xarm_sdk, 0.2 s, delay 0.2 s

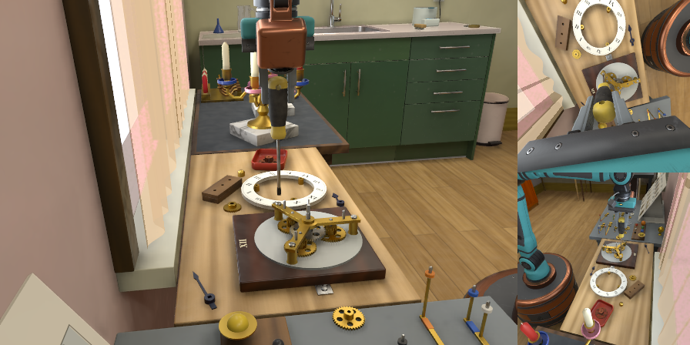R 699 212 255, 0 0 -100, -96 -28 0, 31. Camera 548 897 417, 24 -89 -39, -97 -25 -3
arm.set_servo_cartesian([699.5, 212.3, 255.5, 179.9, 0.2, -73.9])
arm.set_gripper_position(239)

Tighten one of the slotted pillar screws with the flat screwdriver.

arm.set_servo_cartesian([699.9, 212.2, 239.4, 179.9, 0.1, -73.2])
arm.set_gripper_position(167)
